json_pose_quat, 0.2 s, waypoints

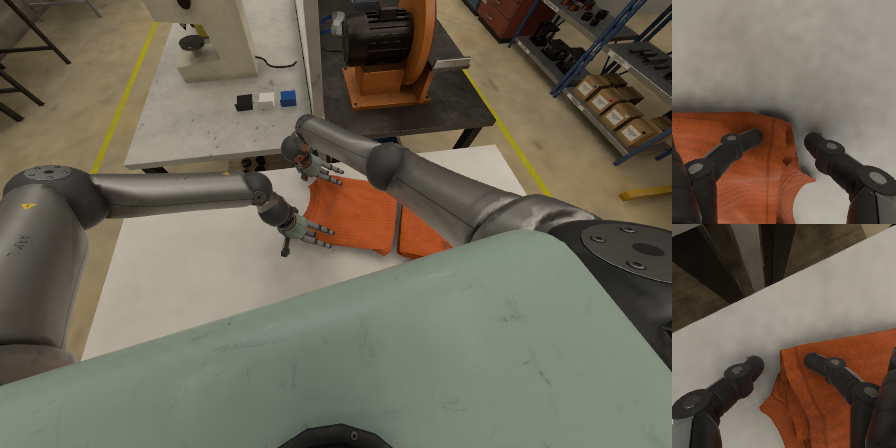R 681 -110 27, 25 -29 -92, -52 -85 13, 35, tips 0 -27 145, 23 99 132, 0 26 147, -23 102 129. L 442 3 26, 6 -20 -98, 49 86 -14, 36, tips 0 28 145, 23 -101 130, 0 -26 147, -23 -102 129. Base. Camera 116 -18 739, 42 -13 -90, -29 -96 0
{"right": {"position": [0.681, -0.110, 0.027], "rotation": [0.110, 0.947, -0.254, 0.161], "gripper": 0.035, "thumb": [0.000, -0.027, 0.145], "index": [0.023, 0.099, 0.132], "middle": [0.000, 0.026, 0.147], "ring": [-0.023, 0.102, 0.129]}, "left": {"position": [0.442, 0.003, 0.026], "rotation": [0.056, 0.249, 0.963, -0.087], "gripper": 0.036, "thumb": [0.000, 0.028, 0.145], "index": [0.023, -0.101, 0.130], "middle": [0.000, -0.026, 0.147], "ring": [-0.023, -0.102, 0.129]}, "base": [0.000, 0.000, 0.000]}

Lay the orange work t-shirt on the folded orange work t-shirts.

{"right": {"position": [0.681, -0.110, 0.021], "index": [0.023, 0.103, 0.128], "middle": [0.000, 0.025, 0.147]}, "left": {"position": [0.442, 0.002, 0.021], "thumb": [0.000, 0.028, 0.144], "index": [0.023, -0.103, 0.129], "middle": [0.000, -0.026, 0.146], "ring": [-0.023, -0.103, 0.129]}}
